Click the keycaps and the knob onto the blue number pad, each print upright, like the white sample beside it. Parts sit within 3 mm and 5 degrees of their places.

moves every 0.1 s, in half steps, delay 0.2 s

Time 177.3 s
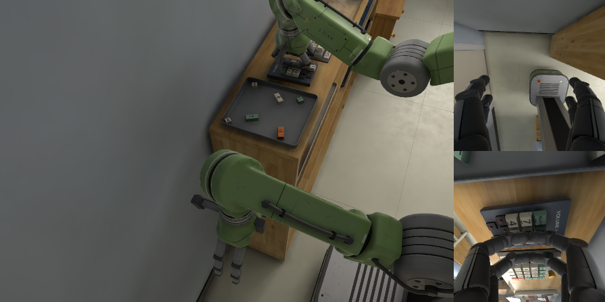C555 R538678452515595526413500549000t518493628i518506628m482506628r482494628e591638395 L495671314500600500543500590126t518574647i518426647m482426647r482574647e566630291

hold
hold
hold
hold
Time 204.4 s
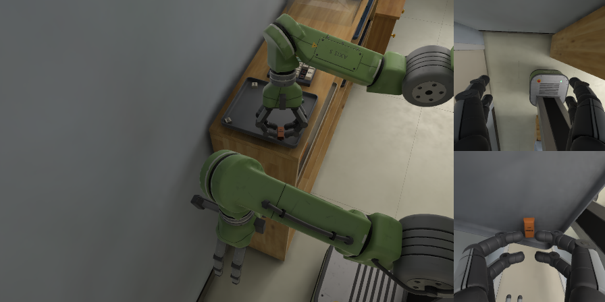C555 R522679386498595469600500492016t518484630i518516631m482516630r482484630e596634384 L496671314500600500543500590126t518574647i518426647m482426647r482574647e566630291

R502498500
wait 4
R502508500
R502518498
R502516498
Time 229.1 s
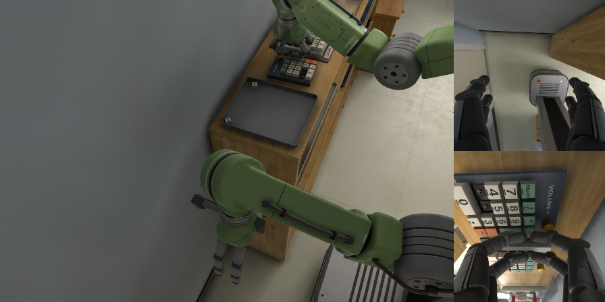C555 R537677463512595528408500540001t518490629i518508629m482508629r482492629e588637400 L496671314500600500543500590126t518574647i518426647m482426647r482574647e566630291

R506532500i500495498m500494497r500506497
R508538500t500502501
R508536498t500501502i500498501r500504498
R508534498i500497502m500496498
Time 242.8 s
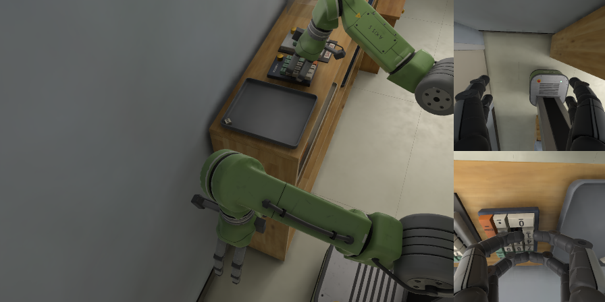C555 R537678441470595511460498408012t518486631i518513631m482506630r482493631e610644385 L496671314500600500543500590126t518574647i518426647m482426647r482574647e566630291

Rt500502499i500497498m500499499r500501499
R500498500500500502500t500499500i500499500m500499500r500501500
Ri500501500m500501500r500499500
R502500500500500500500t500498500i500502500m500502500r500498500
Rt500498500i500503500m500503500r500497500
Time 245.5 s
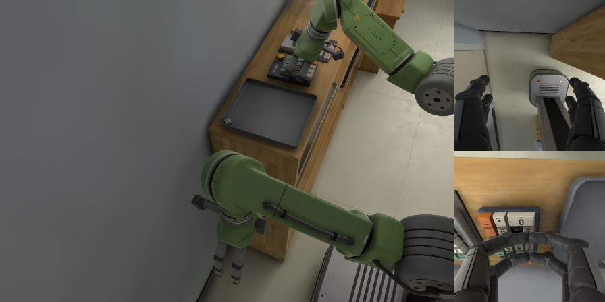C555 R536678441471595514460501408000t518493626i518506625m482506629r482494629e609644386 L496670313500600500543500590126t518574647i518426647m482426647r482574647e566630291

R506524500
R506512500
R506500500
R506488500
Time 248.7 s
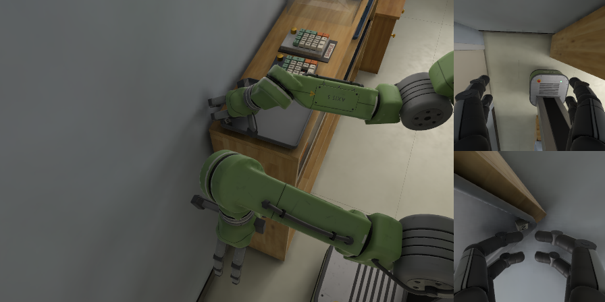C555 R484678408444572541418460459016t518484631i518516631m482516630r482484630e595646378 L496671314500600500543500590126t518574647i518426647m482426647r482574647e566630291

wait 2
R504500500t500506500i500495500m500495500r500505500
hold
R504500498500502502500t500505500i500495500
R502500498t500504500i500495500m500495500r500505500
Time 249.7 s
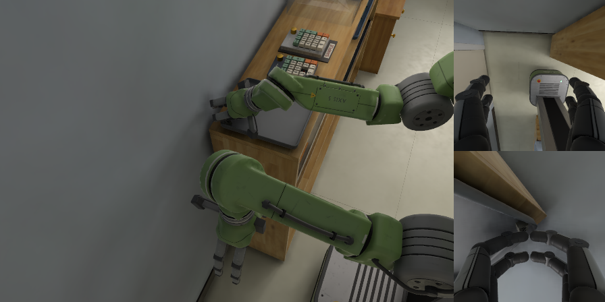C555 R484679408444572541418459460000t518493631i518507631m482508630r482493630e596646378 L496671314500600500543500590126t518574647i518426647m482426647r482574647e566630291

R502506500t500502498i500496497m500496498r500504498
R504506500t500502498i500494496m500495497r500505497
R506506502t500504498i500491496m500492496r500508496
R510506504t500503499i500493497m500493497r500506497
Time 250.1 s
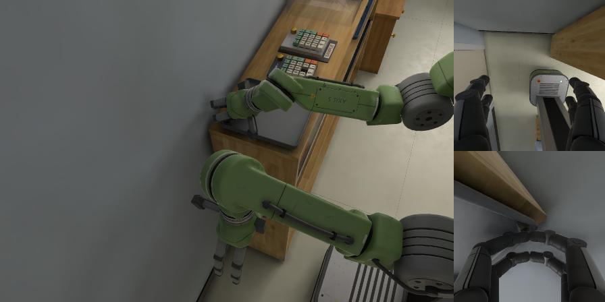C555 R484679408444572541418459460000t518494630i518507630m482506630r482494631e596646378 L496671314500600500543500590126t518574647i518426647m482426647r482574647e566630291

R516504508t500501500i500496498m500497498r500503498
R522504512t500499500i500497498
R524504516
R526504515r500503498
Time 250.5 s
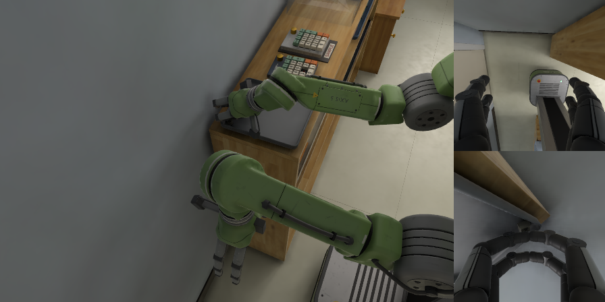C555 R487679409444572541418459460000t518495629i518507631m482506630r482494631e598647378 L496671313500600500543500590126t518574647i518426647m482426647r482574647e566630291

R524504516t500501500i500494497m500495497r500505497
R524504516t500503498i500492495m500492495r500508495
R522504516
R522504512t500499501i500498499m500498499r500502499
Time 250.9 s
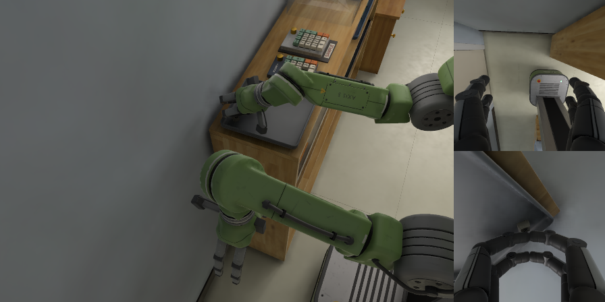C555 R491679412444572541418459460000t518494629i518506630m482506630r482494630e602648378 L496671314500600500543500590126t518574647i518426647m482426647r482574647e566630291

R516504510i500499499r500501499
R512502506t500498501m500499499
R508500504t500499500i500497498m500497498r500503498
R504496500t500502499i500494497m500494496r500506496
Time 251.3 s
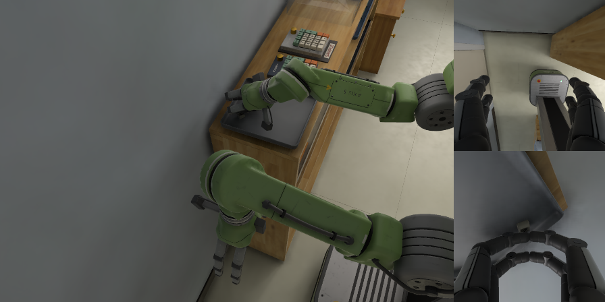C555 R494679414443572541418459460000t518494629i518507630m482506630r482493630e604648379 L496671314500600500543500590126t518574647i518426647m482426647r482574647e566630291

R502490500i500493496r500507495
R502486500t500500501i500499499m500499499r500501499
R502488500t500499501
hold
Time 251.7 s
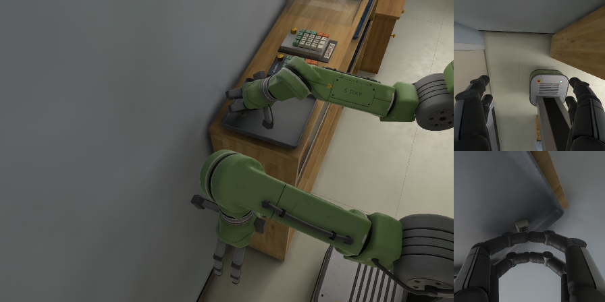C555 R494678415444572541418459460000t518493629i518506629m482506629r482494629e605648379 L496671314500600500543500590126t518574647i518426647m482426647r482574647e566630291

Ri500499500
Rt500501499i500498499m500497499r500503499
R502498500498500498500t500502499i500496498m500496498r500504498
R502496500498498490500t500499500i500500499m500500499r500500499
R500492500496496480500t500493501i500507501m500507501r500493501
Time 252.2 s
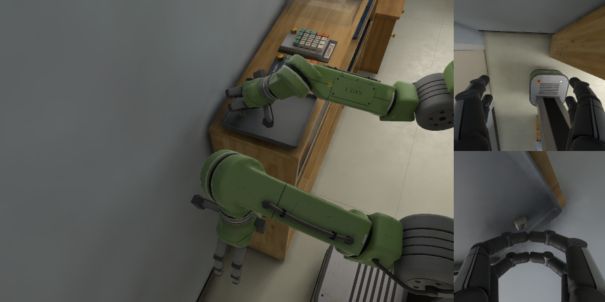C555 R494677415444572541418459460000t518492629i518506630m482507629r482493630e604648379 L496671314500600500543500590126t518574647i518426647m482426647r482574647e566630291

R500496500491494466500t500490501i500512501m500512501r500488501
R498500500489494452500
R498502500487496446500r500494501
R498500498487498450500m500502500
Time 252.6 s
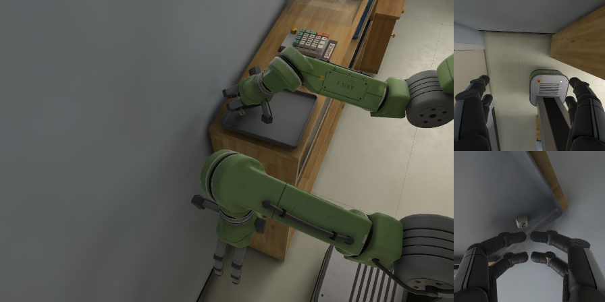C555 R495677415457583536413473458013t518485630i518514630m482514630r482486630e593644381 L496670314500600500543500590126t518574647i518426647m482426647r482574647e566630291

R500504498489500464500r500501500
R502508500494500478500t500501500i500499500m500499500r500501500
R504506500496500488500
hold
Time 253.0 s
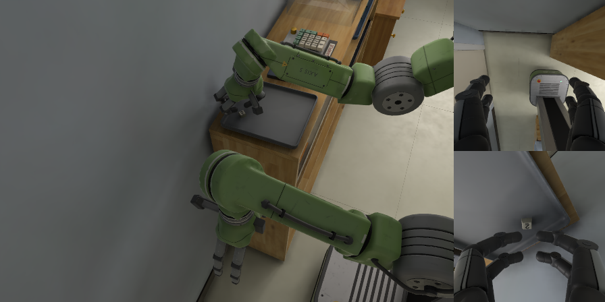C555 R494678414482594529409496458019t518482630i518518630m482518630r482482631e580638383 L495671314500600500543500590126t518574647i518426647m482426647r482574647e566630291

Rm500499500r500501500
hold
hold
hold
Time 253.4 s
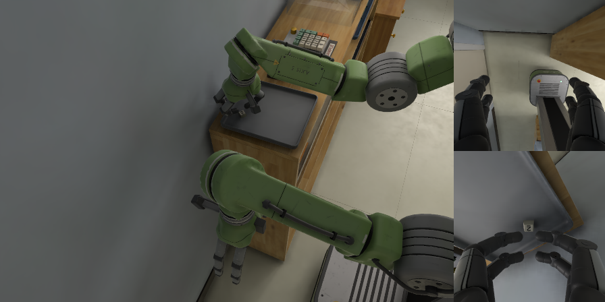C555 R495679414487595528409500458017t518483630i518517630m482516630r482484631e577636384 L496671314500600500543500590126t518574647i518426647m482426647r482574647e566630291

hold
R504510500
R504522500502500502500
R504520500
R502510498
hold
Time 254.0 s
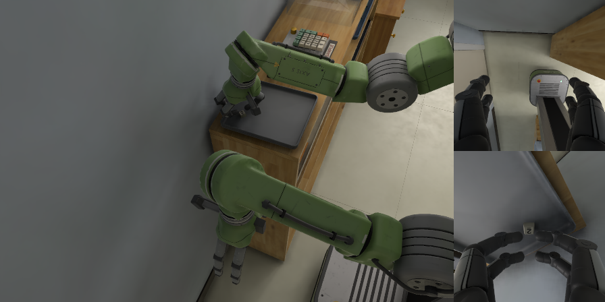C555 R495682414487595528409500458017t518483630i518517630m482516630r482484631e578637384 L496671314500600500543500590126t518574647i518426647m482426647r482574647e566630291

hold
hold
Rt500504500i500495500m500495500r500505500
hold
R500498500t500504500i500495500r500505500
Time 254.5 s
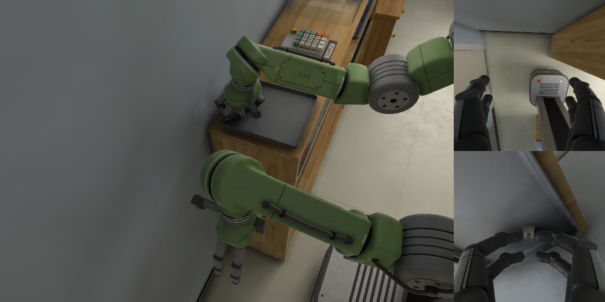C555 R495683414487595528409500458017t518484630i518516630m482516630r482484631e578637384 L496671314500600500543500590126t518574647i518426647m482426647r482574647e566630291

Rt500499500i500499500m500495500r500505500
Rr500505500
Rm500495501r500505500
Rm500495500r500505500
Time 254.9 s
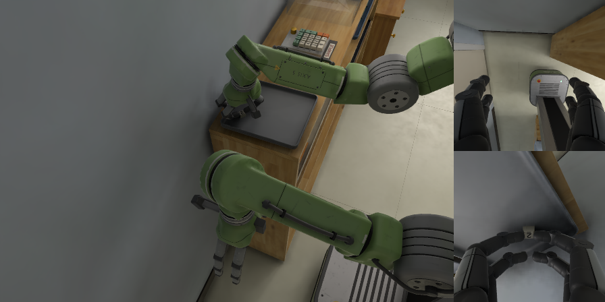C555 R495683414487595528409500458012t518485631i518514631m482510630r482490631e578637384 L496671314500600500543500590126t518574647i518426647m482426647r482574647e566630291

Rt500501499i500498499m500499499r500501499
Rt500504499i500495498m500497497r500504497
hold
R502496500
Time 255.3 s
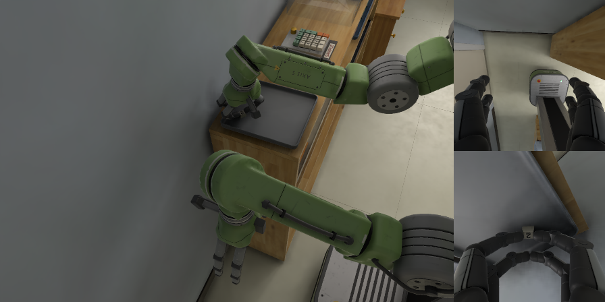C555 R495683414487595528409500458012t518485630i518513631m482507631r482494631e578637384 L496671314500600500543500590126t518574647i518426647m482426647r482574647e566630291

R502494500
R502494500
hold
R502496500
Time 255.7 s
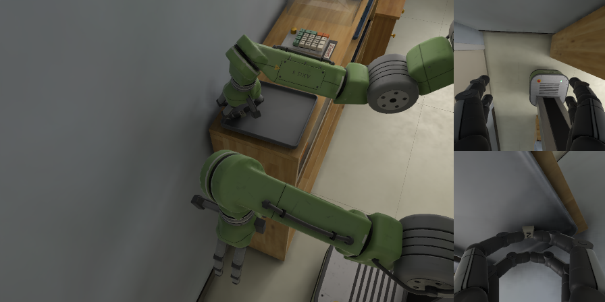C555 R495682414487595528409500458011t518486631i518513631m482507630r482494630e578637384 L496671314500600500543500590126t518574647i518426647m482426647r482574647e566630291

hold
hold
R514492510500494500500
R528482519500488500500
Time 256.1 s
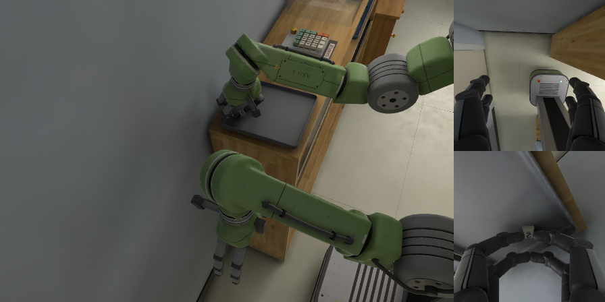C555 R495682414487595528409500458011t518486631i518513631m482507630r482494630e578637384 L496671314500600500543500590126t518574647i518426647m482426647r482574647e566630291

R549470535500480500500
R567464547500472500500
R579468552500466500500
R581478556500464500500
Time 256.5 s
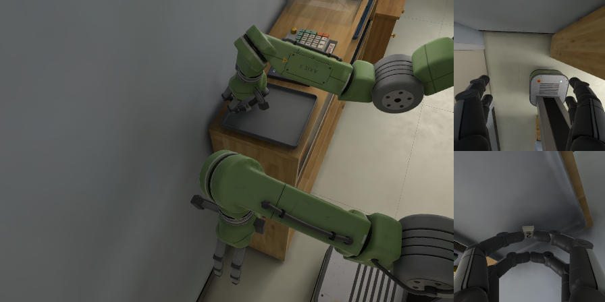C555 R500679418484595527413500451011t518486631i518513631m482507630r482494630e583639385 L495671314500600500543500590126t518574647i518426647m482426647r482574647e566630291

R581490556502464500500
R579496556502464500500
R581500554500464500500
R581500554500466500500
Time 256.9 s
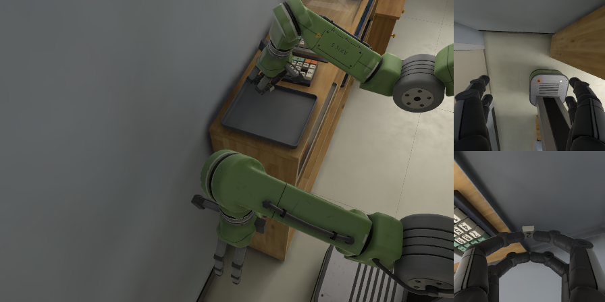C555 R518674431476595522431499428011t518486631i518513631m482507630r482494630e600642387 L496671314500600500543500590126t518574647i518426647m482426647r482574647e566630291

R575500549502468500500
R565498543502472500500
R547498531500480500500
R528496519500488500500
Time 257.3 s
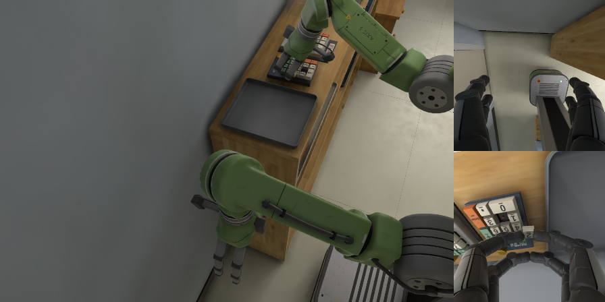C555 R534674442471594515451499413011t518486631i518513631m482507630r482494630e608643387 L496671314500600500543500590126t518574647i518426647m482426647r482574647e566630291

R514498508
R506500502502498498500
hold
hold
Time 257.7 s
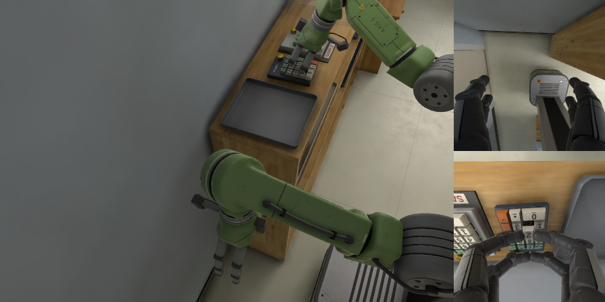C555 R539674446469594513458498409011t518486631i518513631m482507630r482494630e609643387 L496671314500600500543500590126t518574647i518426647m482426647r482574647e566630291

hold
hold
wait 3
R500506498
R500514498498500502500
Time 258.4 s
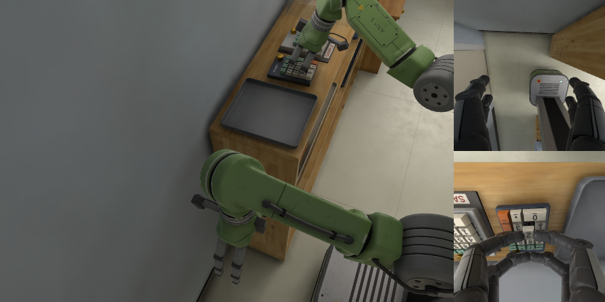C555 R539674446470595513458499409011t518486631i518513631m482507630r482494630e609643387 L496671314500600500543500590126t518574647i518426647m482426647r482574647e566630291

R502514498
R502510498
R502506498
R502504500
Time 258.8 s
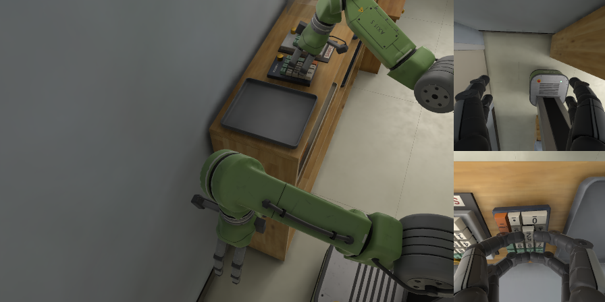C555 R539676445469594512458498409011t518486631i518513631m482507630r482494630e609644387 L496671314500600500543500590126t518574647i518426647m482426647r482574647e566630291

hold
hold
Ri500496499m500498499r500502499
Rt500501500i500499500m500499500r500501500
Rt500499500i500501500m500501500r500499500
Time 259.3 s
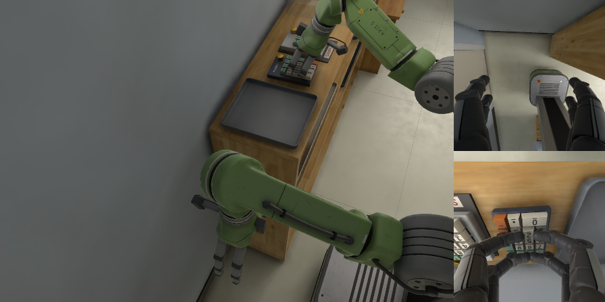C555 R539677445469594512458498409011t518486631i518513631m482507630r482494630e609644386 L496671314500600500543500590126t518574647i518426647m482426647r482574647e566630291

Rt500498500m500501500
Rt500497500i500503500m500502500r500498500
Rt500496500i500504500m500503499r500497499
R500496498500500498500t500495501i500505501m500503500r500496500
R500492498500500496500i500505501m500503500r500497500
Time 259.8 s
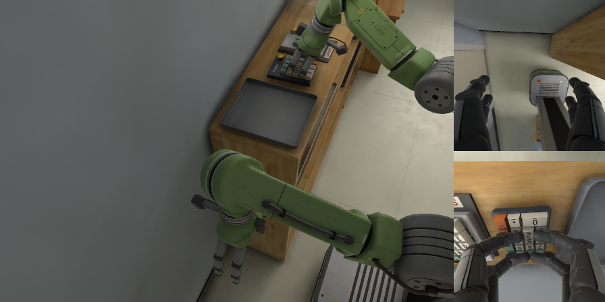C555 R539677445469594512458498409013t518485630i518514631m482509630r482493630e609644386 L496671314500600500543500590126t518574647i518426647m482426647r482574647e566630291

R500492500t500498500i500502500m500504500r500497500
R502494500502500498500t500502500i500498500m500504501r500495501
R502496500t500503500
Rt500503500m500502501
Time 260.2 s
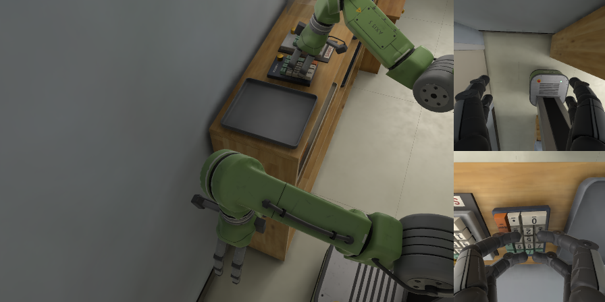C555 R539676445471595512458499409022t518480631i518519631m482512630r482489630e609643387 L496671314500600500543500590126t518574647i518426647m482426647r482574647e566630291

Rr500498500
Rm500501500
Rt500503500i500497500m500497500r500503500
R500500500t500505500i500494500m500495500r500505500
R500502500t500505500i500494499r500505500
